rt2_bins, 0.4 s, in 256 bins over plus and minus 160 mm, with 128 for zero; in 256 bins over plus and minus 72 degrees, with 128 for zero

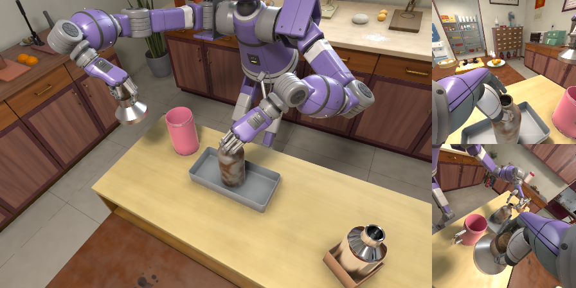R 604 -172 300, 0 0 -100, -17 99 0, 44, tips 15 17 125, 24 76 125, 6 75 125, -10 43 55. L 548 168 213, 3 -53 -84, -99 12 -12, 46, tips 15 -16 124, 21 -77 126, 4 -77 126, -12 -73 122. Base. Camera 1003 462 786, -54 -41 -73, -52 85 -10

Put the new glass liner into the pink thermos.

0 128 128 128 128 128 128 178 128 128 128 128 128 128 128 128 128 128 128 128 138 179 151 129 129 142 97 128 133 128 128 122 128 128 122 128 128 121 128 128 128 128
